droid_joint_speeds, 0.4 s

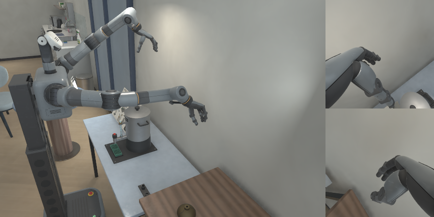R joints 81 59 -82 54 74 -44 -5, 800 -454 459, 16 -47 -87, 95 32 0, 41, tips 17 18 124, 26 76 125, 6 76 125, -13 40 66. L joints 122 32 -68 40 -97 93 -146, 632 -24 779, 0 0 -100, -100 0 0, 96, tips 17 13 122, 29 -106 123, 6 -107 125, -18 -107 121. Torso joints 784. Base. Camera 174 -1391 1115, 34 82 -46, 93 -38 2

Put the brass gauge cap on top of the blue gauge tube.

[0.01, 0.00, -0.01, 0.00, 0.01, 0.00, 0.00, 0.57, 0.000, 0.000, 0.000, 0.000, 0.000, 0.000, 0.000, 0.000, 0.000, 0.000, 0.000, 0.000, -0.01, -0.02, 0.05, -0.04, -0.05, 0.01, -0.02, 0.00, 0.000, 0.000, 0.000, 0.000, 0.000, 0.000, 0.000, 0.000, 0.000, 0.000, 0.000, 0.000, -0.024, 0.000, 0.000, 0.000]
